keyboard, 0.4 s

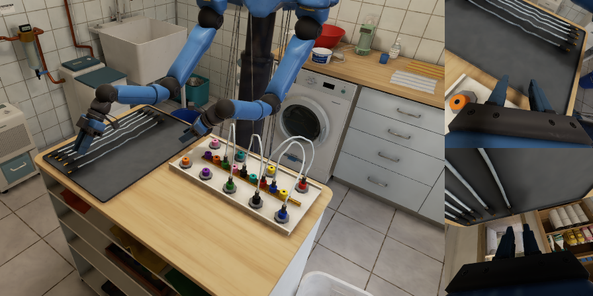R -480 727 933, -39 73 -57, 79 -6 -61, 21. L -114 750 1081, -68 71 19, 26 0 96, 44. Base. Camera 820, 3 60 80, 100 -5 0

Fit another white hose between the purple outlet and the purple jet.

R> a18 f13 s3 i1 q1 j3 L> a6 f15 w3 e1
